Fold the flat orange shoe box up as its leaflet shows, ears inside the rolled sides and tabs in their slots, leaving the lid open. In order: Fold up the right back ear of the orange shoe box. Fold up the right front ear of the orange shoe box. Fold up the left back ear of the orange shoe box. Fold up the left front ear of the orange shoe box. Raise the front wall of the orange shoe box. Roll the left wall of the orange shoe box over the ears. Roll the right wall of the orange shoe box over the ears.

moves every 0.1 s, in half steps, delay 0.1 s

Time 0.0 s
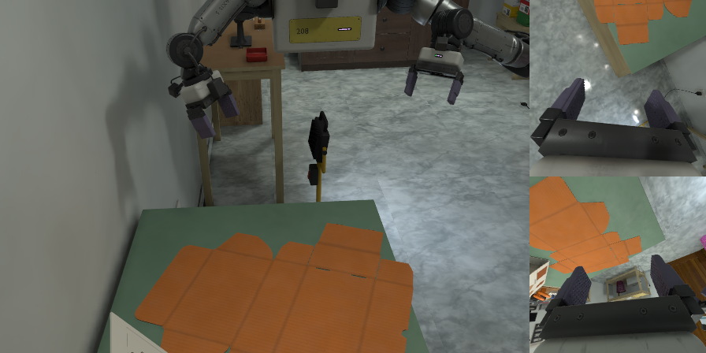C532 R471625507536592486547495588094e508534551 L595624531467582454419501558094e675619588

hold
R500494500 L500494500
R500480500e500482500 L500480500e500482500
R500466500e500464500 L500466500e500464502
R500462498e498458498 L500460500e500458502
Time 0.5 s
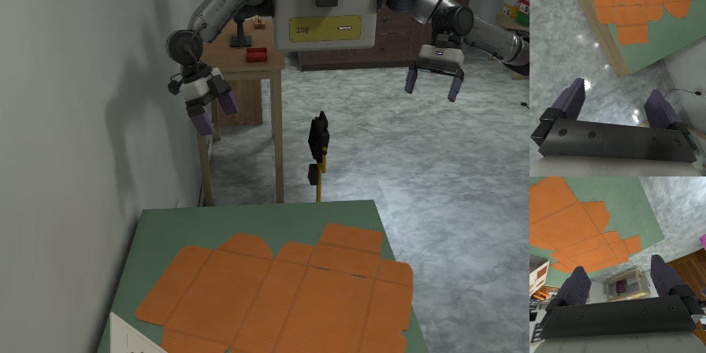C532 R470621507536592486547495588094e508530551 L595620531467582454419501558094e675616588

R500472500e498470498 L500472500e500468502
L500486500
hold
hold
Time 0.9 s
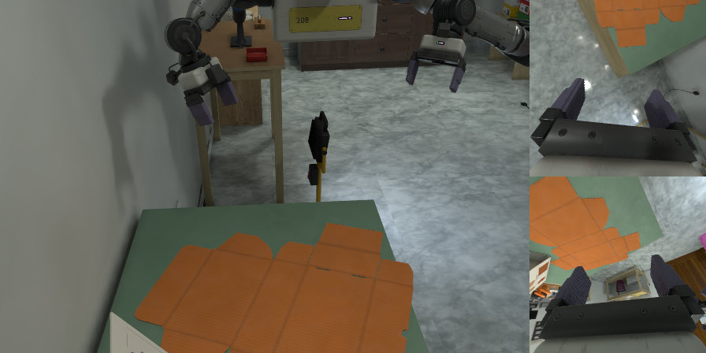C532 R470618507536592487547495588094e508526550 L595617531467582454419501558094e675612589

hold
hold
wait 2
R500502502500504498500
R497506504502508498500
